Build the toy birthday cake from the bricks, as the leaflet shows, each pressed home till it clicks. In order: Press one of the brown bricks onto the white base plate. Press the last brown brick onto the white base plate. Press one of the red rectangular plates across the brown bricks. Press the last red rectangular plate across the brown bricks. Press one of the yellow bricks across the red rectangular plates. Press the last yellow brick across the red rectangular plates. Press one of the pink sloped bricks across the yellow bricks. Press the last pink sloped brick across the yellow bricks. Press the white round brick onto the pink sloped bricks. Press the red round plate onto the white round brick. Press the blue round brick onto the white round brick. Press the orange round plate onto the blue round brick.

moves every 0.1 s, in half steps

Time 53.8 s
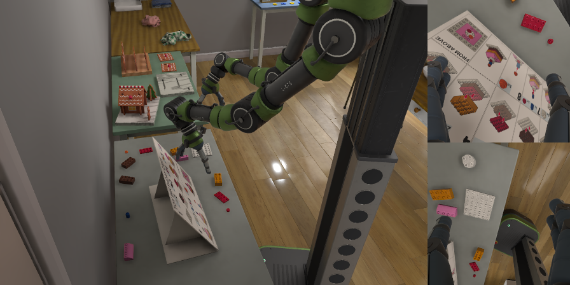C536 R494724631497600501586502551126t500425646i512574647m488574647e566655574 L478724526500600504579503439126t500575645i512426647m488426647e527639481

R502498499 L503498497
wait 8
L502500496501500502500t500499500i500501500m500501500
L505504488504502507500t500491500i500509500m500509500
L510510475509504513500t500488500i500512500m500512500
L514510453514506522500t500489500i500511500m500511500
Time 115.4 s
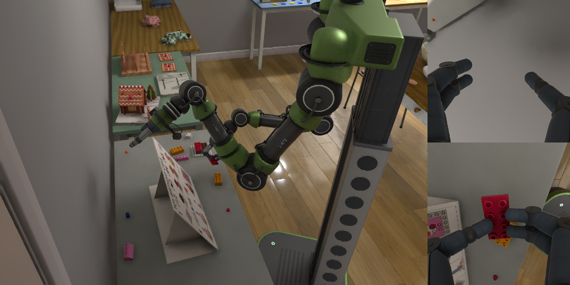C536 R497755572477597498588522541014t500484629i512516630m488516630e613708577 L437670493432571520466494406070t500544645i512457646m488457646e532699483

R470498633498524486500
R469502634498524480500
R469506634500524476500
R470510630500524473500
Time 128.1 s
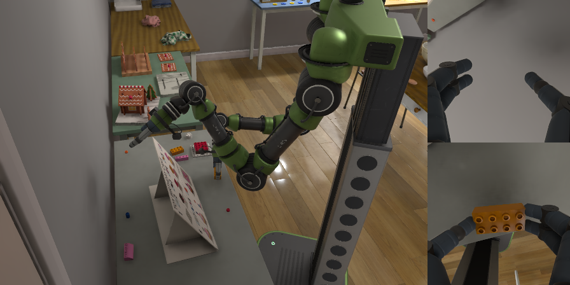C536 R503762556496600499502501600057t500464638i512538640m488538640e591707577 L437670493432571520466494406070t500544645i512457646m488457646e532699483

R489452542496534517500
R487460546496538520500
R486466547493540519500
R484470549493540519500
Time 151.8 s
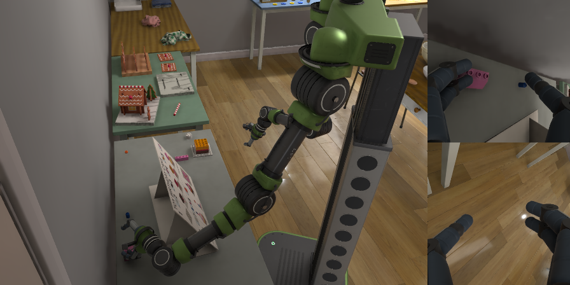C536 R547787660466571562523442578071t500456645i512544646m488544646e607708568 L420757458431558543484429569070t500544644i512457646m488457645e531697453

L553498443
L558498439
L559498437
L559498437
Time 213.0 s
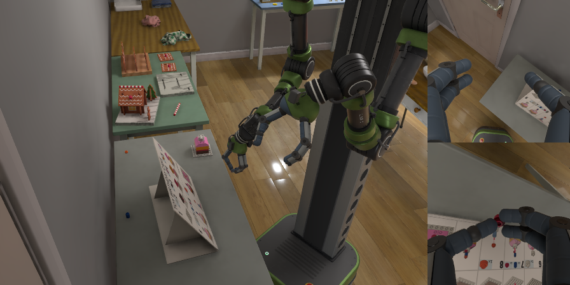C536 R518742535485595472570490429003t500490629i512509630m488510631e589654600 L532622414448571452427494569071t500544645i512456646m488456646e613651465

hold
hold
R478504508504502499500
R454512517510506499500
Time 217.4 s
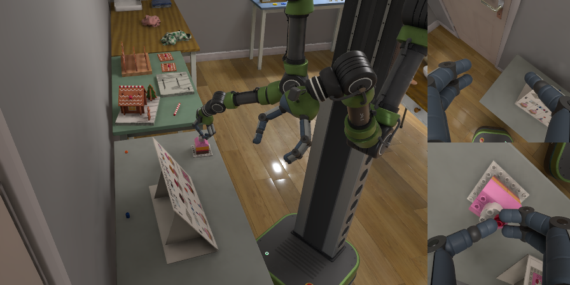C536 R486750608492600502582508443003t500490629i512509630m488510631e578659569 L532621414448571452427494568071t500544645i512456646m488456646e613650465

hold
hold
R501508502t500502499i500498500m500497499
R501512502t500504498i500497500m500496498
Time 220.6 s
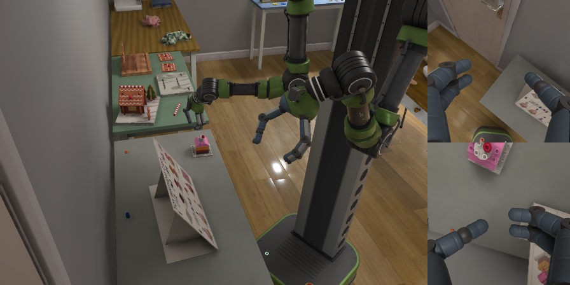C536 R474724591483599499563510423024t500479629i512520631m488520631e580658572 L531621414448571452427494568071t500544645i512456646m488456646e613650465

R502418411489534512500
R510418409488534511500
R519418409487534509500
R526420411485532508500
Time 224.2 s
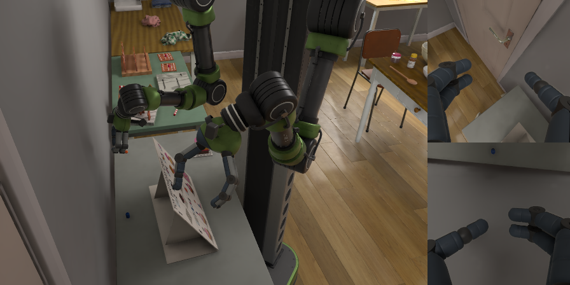C536 R413688501471594483542496409024t500479629i512520631m488520631e495657554 L490621378463571440412494547071t500544645i512456646m488456646e555650449

hold
hold
hold
hold
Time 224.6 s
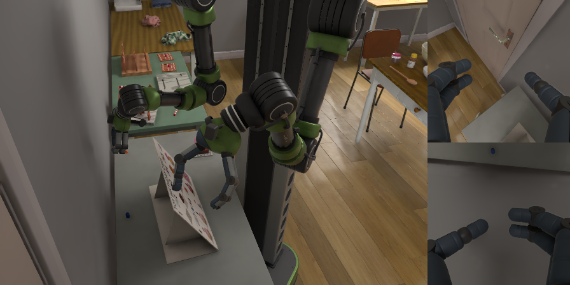C536 R412688501471594483542496409024t500479629i512520631m488520631e494658553 L489621378463571440412494547071t500544645i512456646m488456646e554650448

R503498503
hold
hold
hold
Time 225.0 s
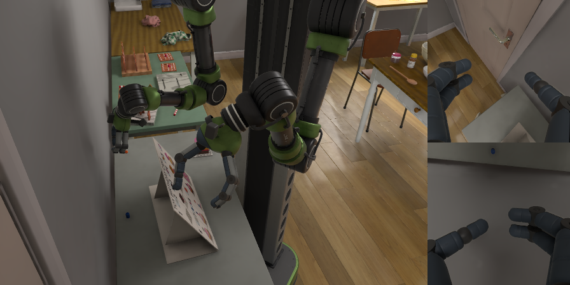C536 R412688501471594483542496409024t500479629i512520631m488520631e495658554 L489621378463571440412494547071t500544645i512456646m488456646e554650448

hold
R497522497502502499500
R495550494502502496500
R495582491503502495500
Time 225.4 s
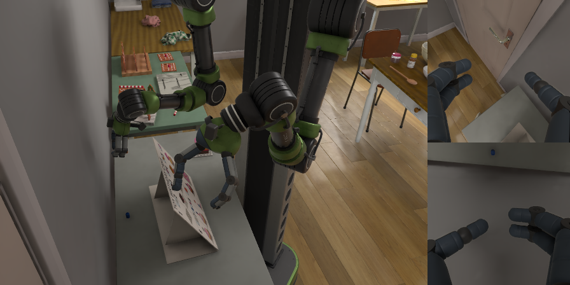C536 R412693500472595484541497409024t500479629i512520631m488520631e494658553 L489621378463571440412494547071t500544645i512456646m488456646e554650448

R496604490505504493500
R498618491506504492500
R498622494505504490500
R499622496505502488500
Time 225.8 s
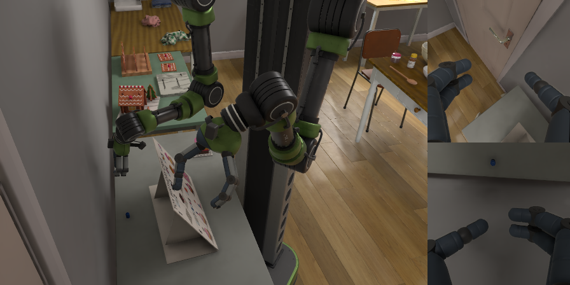C536 R411711498476596487539498408024t500479629i512520631m488520631e492658551 L489621378463571440412494547071t500544645i512456646m488456646e554650448

R500624497508502485500
R502622499510500484500
R503622500511500482500
R503622503510500481500
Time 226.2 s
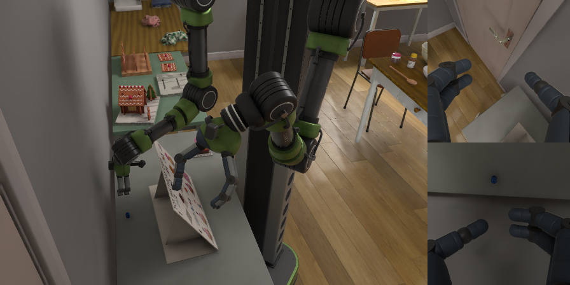C536 R411736498487599494538499408024t500479629i512520631m488520631e486659545 L489621378463571440412494547071t500544645i512456646m488456646e554650448

R502622506510498481500
R502614509508498482500
R502602511507496486500
R502584511505496488500
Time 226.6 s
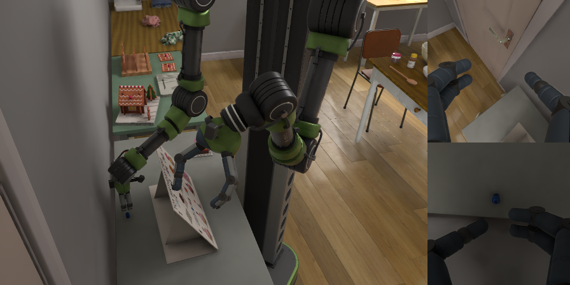C536 R411756499497600499540500408024t500479629i512520631m488520631e477659536 L489621378463571440412494547071t500544645i512456646m488456646e554650448

R502564511503496492500
R501538507
hold
hold
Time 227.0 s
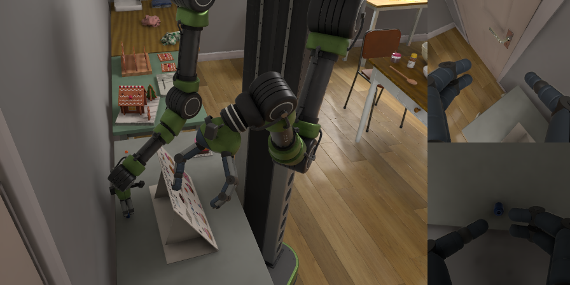C536 R412763500500600500541500409024t500479629i512520631m488520631e472658532 L489621378463571440412494547071t500544645i512456646m488456646e554650448

hold
hold
R500516500
R498534501
R498542501
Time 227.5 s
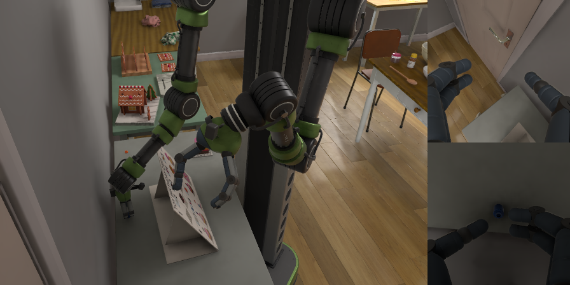C536 R411767500500600500541500409024t500479629i512520631m488520631e470658530 L489621378463571440412494547071t500544645i512456646m488456646e554650448

R501538502
R501530502
R504522502
hold
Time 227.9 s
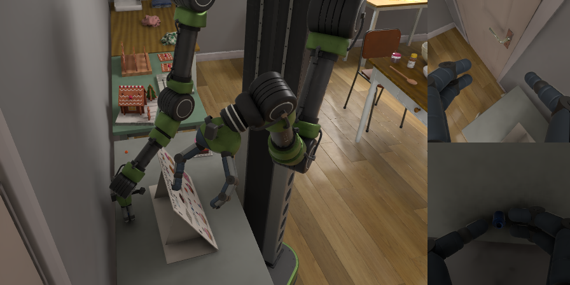C536 R411772500500600500541500409024t500479629i512520631m488520631e466657526 L489621378463571440412494547071t500544645i512456646m488456646e554650448

R501504502
hold
hold
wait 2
Rt500504501i500496500m500496500
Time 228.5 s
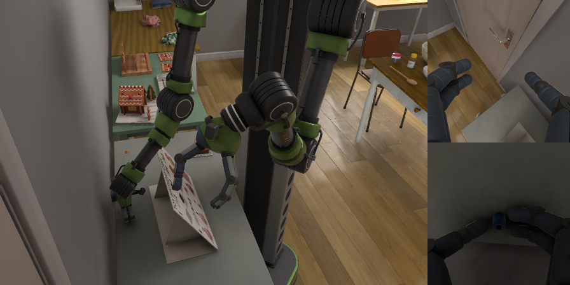C536 R411773500500600500541500409024t500479629i512520631m488520631e465656526 L489621378463571440412494547071t500544645i512456646m488456646e554650448

Ri500495500m500495500
Rt500505500i500495500m500495500
Rt500505500i500495500m500495500
Rt500505500i500495500m500495500
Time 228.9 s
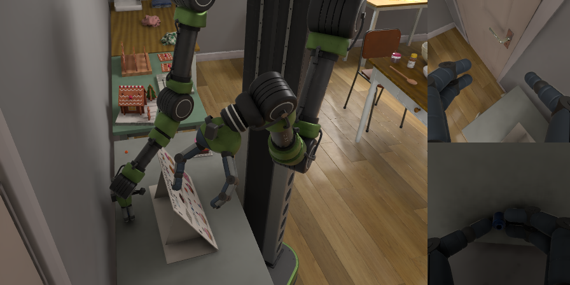C536 R411772500500600500541500409014t500484630i512515631m488515631e465656526 L489621378463571440412494547071t500544645i512456646m488456646e554650448

Rt500505500i500495500m500495500
Rt500505500i500495500m500495500
Rt500500499i500500499m500495500
Rt500502498i500498498m500499499
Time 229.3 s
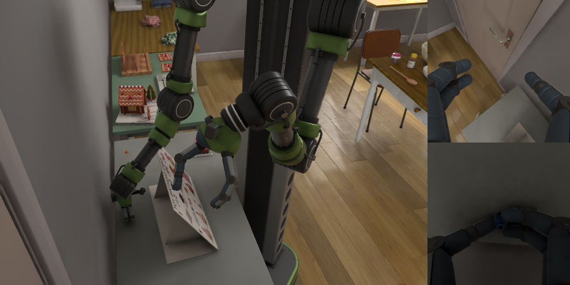C536 R411772500500600500541500409007t500487630i512512632m488510631e465656526 L489621378463571440412494547071t500544645i512456646m488456646e554650448

Rt500504497i500497498m500498498
Rt500505497i500496498
R501496502
R501492502
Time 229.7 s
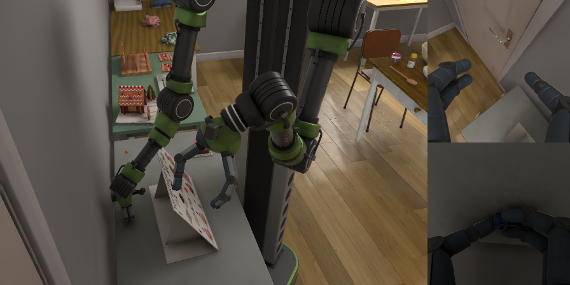C536 R411772500500600500541500409006t500488629i512512631m488510631e465656526 L489621378463571440412494547071t500544645i512456646m488456646e554650448

R501482502t500503499
R503470500
R504442502
R510412505
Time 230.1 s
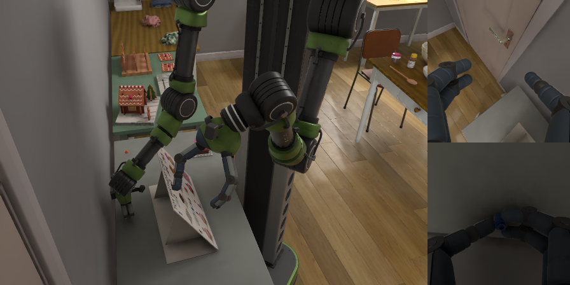C536 R411767500500600500541500409006t500488629i512512631m488510631e469658529 L489621378463571440412494547071t500544645i512456646m488456646e554650448

R511386509501502502500
R513370512t500504498m500497498
R512364516500504503500i500495498
R511362522497506503500t500505498
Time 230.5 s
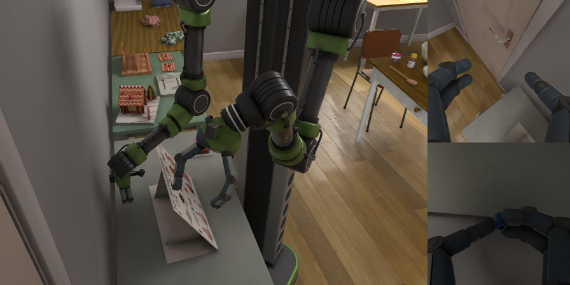C536 R413749501499600500540501408006t500488629i512512631m488510630e481659540 L489621378463571440412494547071t500544645i512456646m488456646e554650448

R508362527497508503500
R503364534497510503500i500495497
R500368543495512504500m500496498
R496372554494516505500
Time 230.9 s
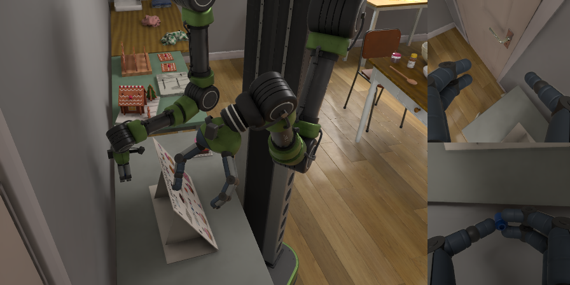C536 R414723507497600498535499406005t500488629i512512631m488510630e488659546 L489621378463571440412494547071t500544645i512456646m488456646e554650448

R490376565492518507500
R484382575490522506500
R478394591488526508500
R475408602487530506500
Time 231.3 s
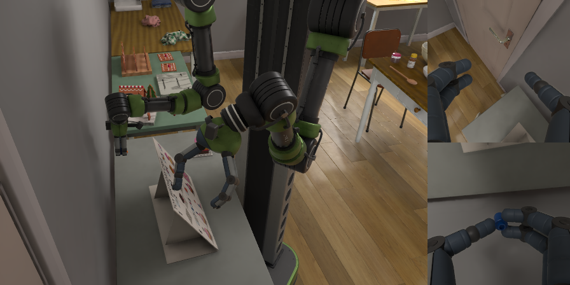C536 R411702519492599492523494403005t500488629i512512631m488510630e494658548 L489621378463571440412494547071t500544645i512456646m488456646e554650448

R474432616488534505500
R475458626487536503500
R479492630491536502500
R486526629494536500500
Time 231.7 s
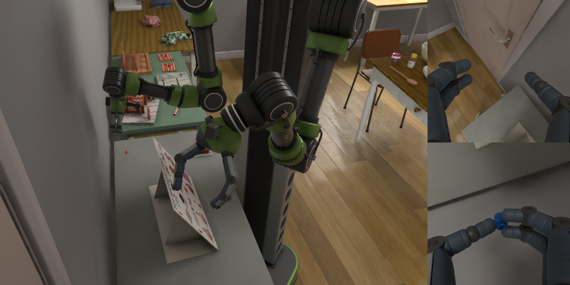C536 R406693540488598486502486401005t500488629i512512631m488510630e496658543 L489621378463571440412494547071t500544645i512456646m488456646e554650448

R496556623499534498500
R505576615500532497500
R516590606502528496500
R522598598502526493500
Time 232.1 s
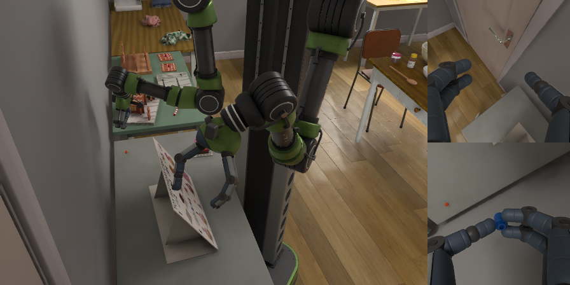C536 R406704560487598487483485403005t500488629i512512631m488510630e495658539 L489621378463571440412494547071t500544645i512456646m488456646e554650448

R531602593503526492500
R538602589504524489500
R540596582504522489500
R541586574502520487500
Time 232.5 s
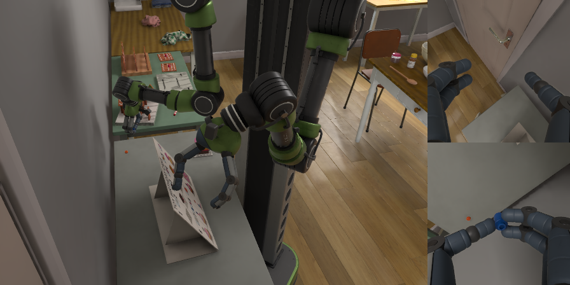C536 R412722576491599489468487406005t500488629i512512631m488510630e493659537 L489621378463571440412494547071t500544645i512456646m488456646e554650448

R534570560501516489500
R528554547499512490500
R517532528
Rt500503499m500497498
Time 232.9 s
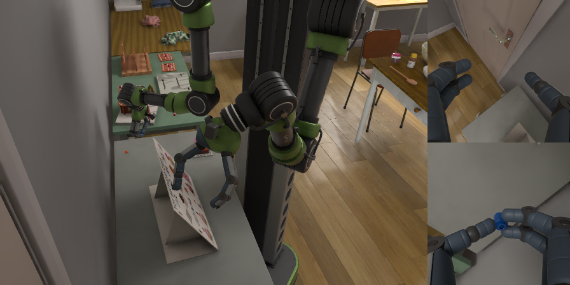C536 R417732584496599489460488409005t500488629i512512631m488510630e488659538 L489621378463571440412494547071t500544645i512456646m488456646e554650448

R504504505t500502500m500498499
hold
hold
R501498502 B499501500
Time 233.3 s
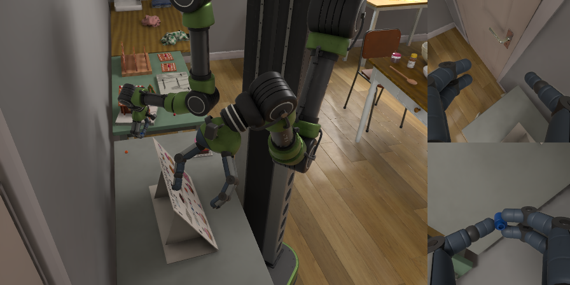C536 R417733585496599489460489409006t500488630i512512631m488510630e488659538 L489621378463571440412494547071t500544645i512456646m488456646e554650448

B495505500
B486514500
B476525500
B467534499
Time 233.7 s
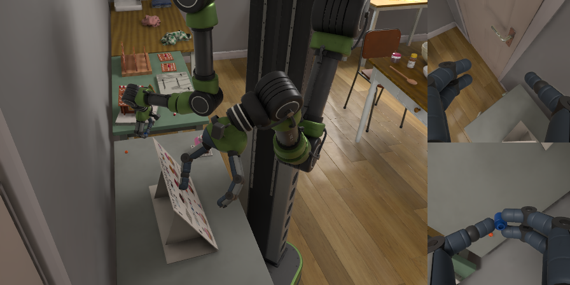C536 R423734586497599490460489409006t500488630i512512631m488510630e496659539 L495621379463571440412494547071t500544645i512456646m488456646e562650450

B461539499
B459542500
B459542500
B462539500
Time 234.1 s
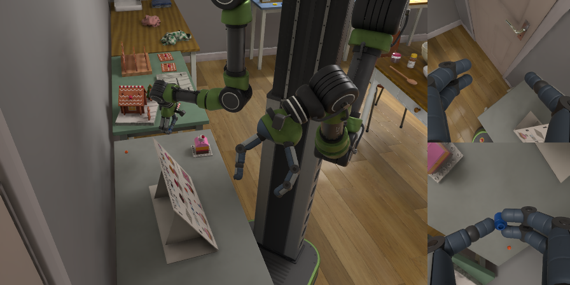C536 R451732593496599489460489409006t500488630i512512631m488510630e521659545 L523620386462570440412493547071t500544645i512456646m488456646e587650456

B468533500
B476525500
B485515499
hold
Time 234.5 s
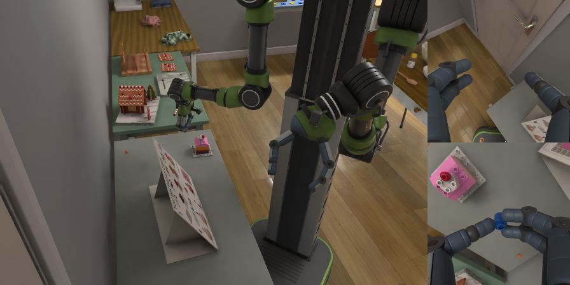C536 R466732596496599490460489409006t500488630i512512631m488510630e537659549 L538621389462570440412493547071t500544645i512456646m488456646e602650459

hold
hold
hold
hold
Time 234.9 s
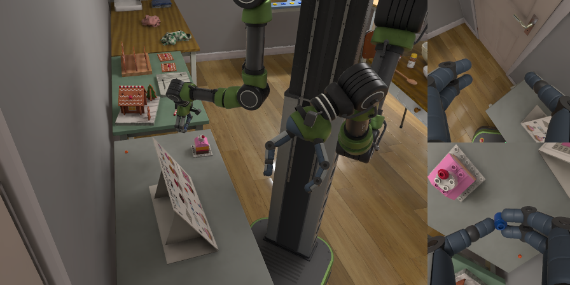C536 R465733596496599490460489409006t500488630i512512631m488510630e536659549 L536621388463571440412494548071t500544645i512456646m488456646e602650459

R510496502500500500500
hold
hold
hold
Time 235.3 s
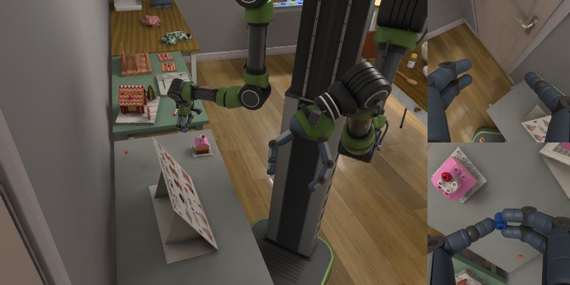C536 R466733596496599490460489409006t500488630i512512631m488510630e537659549 L538621389462571440412493547071t500544645i512456646m488456646e602650459

hold
R498500501
hold
hold
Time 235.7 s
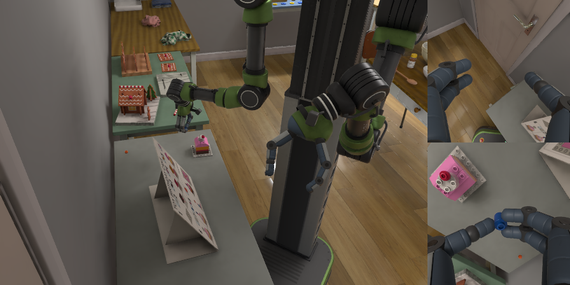C536 R465733596497599490460489409006t500488630i512512631m488510630e537659549 L537621389462571440412494547071t500544645i512456646m488456646e602650459

R516498512500504500500
R534500529498510501500t500503498
R556510552500518503500
R573524571500526503500
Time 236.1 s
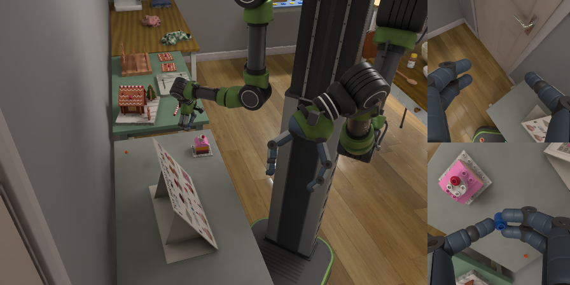C536 R470733600495599489455488411006t500488630i512512631m488510630e537659547 L537621389462571440412494547071t500544645i512456646m488456646e602650459

R576544572500526503500
R563562559501522502500t500504498
R540564537500514500500
R521554518t500505497i500494497m500497498
